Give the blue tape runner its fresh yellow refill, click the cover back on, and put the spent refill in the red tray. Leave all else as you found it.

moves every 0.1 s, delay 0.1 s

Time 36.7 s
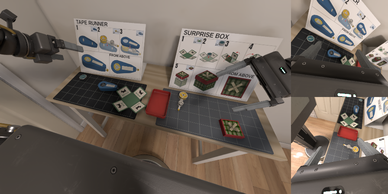C553 R562563304425565508488474596110e653544253 L425559351533561572592464488110e363495257

hold
B499500505
B498500516
B496500533
L498500499e504494498 B495500548
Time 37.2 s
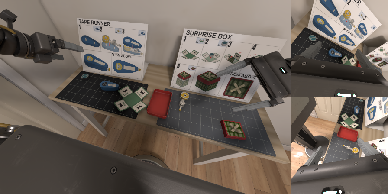C553 R562564303425565508488474596110e653544253 L425559351533561572593464488110e363495257

R498500500 Le507491497 B493500560
R498500500 L498500499 B492499569
R499500500 Le504495498 B491499574
L499499499 B491499573
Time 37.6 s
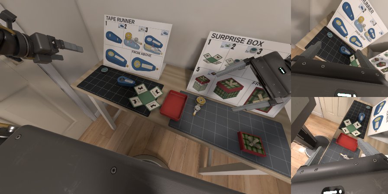C553 R562564304425565508488474596110e654544249 L425559351533561572593464488110e366492260

B492499569
B493500561
R501500500 B494500549
L502500501e498503502 B496500534
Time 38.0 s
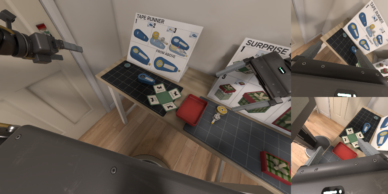C553 R562564304425566508488474596110e654544251 L425559351533561572592464488110e366492259

Le496505502 B498500518
R502500500
R502500500 L502500501e494508503
hold
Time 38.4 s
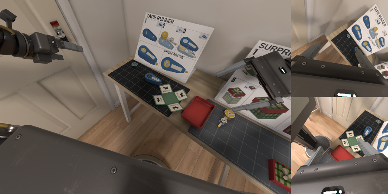C553 R562563304425566508488474596110e653544253 L425559351533561572592464488110e364493256

hold
hold
hold
hold
R500497500 L500497500
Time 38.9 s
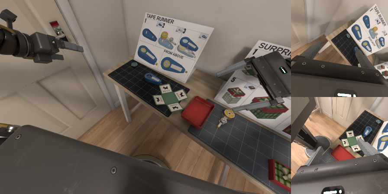C553 R562563304425565508488474596110e653544253 L425559351533561572592464488110e363495257

R500491500e500492500 L500492500e500492500
R500484500e500484500 L500484500e500484501
R500477500e500477500 L500477500e500477500
R500473499e500475501 L500472499e502475497
